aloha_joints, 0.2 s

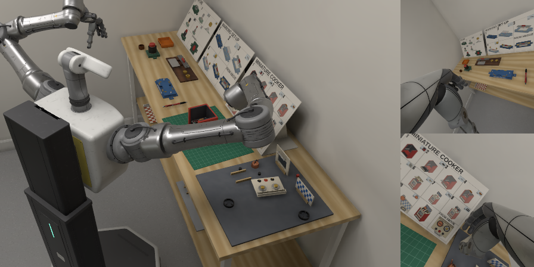R joints 107 89 -106 112 -115 67 -97, 595 -409 179, 9 -5 -99, 85 -52 10, 27, tips 15 29 134, 26 73 135, 7 72 135, -11 44 71. L joints 67 102 -24 136 94 -96 74, 465 380 378, 0 0 -100, -95 -32 0, 104, tips 9 10 133, 25 -112 135, 6 -113 135, -11 -113 131. Torso joints 623. Base. Camera -575 -926 1148, 64 44 -63, 59 -81 3
[1.164, 1.779, -0.422, 2.380, 1.648, -1.677, 1.294, 1.00, 0.009, 0.010, 0.133, 0.025, -0.112, 0.135, 0.006, -0.113, 0.135, -0.011, -0.113, 0.131, 1.867, 1.562, -1.845, 1.953, -2.012, 1.164, -1.696, 0.26, 0.015, 0.029, 0.134, 0.026, 0.073, 0.135, 0.007, 0.072, 0.135, -0.011, 0.044, 0.071, 0.623, 0.000, 0.000, 0.000]

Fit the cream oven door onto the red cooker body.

[1.165, 1.777, -0.422, 2.380, 1.648, -1.680, 1.294, 1.00, 0.009, 0.010, 0.133, 0.025, -0.112, 0.135, 0.006, -0.113, 0.135, -0.011, -0.113, 0.131, 1.814, 1.645, -1.852, 1.872, -1.996, 1.065, -1.833, 0.22, 0.015, 0.030, 0.134, 0.026, 0.070, 0.135, 0.007, 0.070, 0.135, -0.011, 0.044, 0.071, 0.623, 0.000, 0.000, 0.000]
